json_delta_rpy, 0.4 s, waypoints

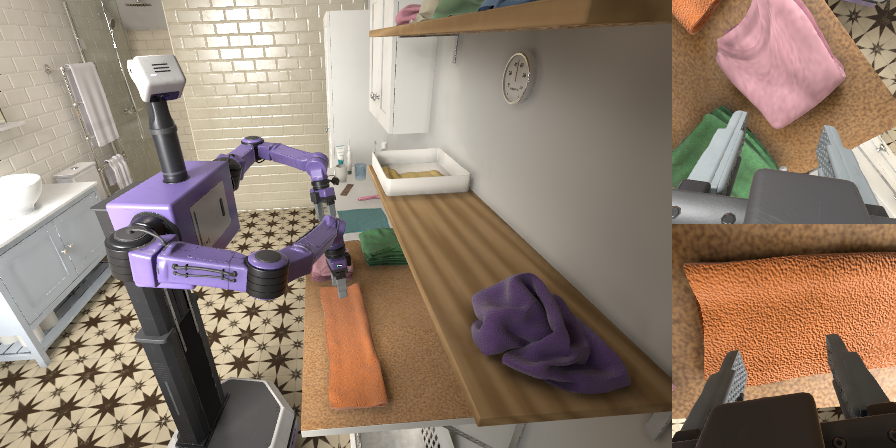R 474 69 933, 10 -9 -99, 37 -92 12, 70. L 398 336 1042, 15 -21 -97, -73 64 -25, 62. Base. Camera 597 -817 1647, -12 87 -47, 99 12 -3

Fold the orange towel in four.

{"right": {"position": {"x": -4.4, "y": 52.9, "z": -5.3}, "rotation": {"roll": 0.6, "pitch": 3.5, "yaw": -9.6}}, "left": {"position": {"x": -2.3, "y": 29.5, "z": 9.9}, "rotation": {"roll": -0.6, "pitch": 2.0, "yaw": -8.0}}, "base": {"forward": 0.1, "left": 0.0, "turn_left": 0.0}}
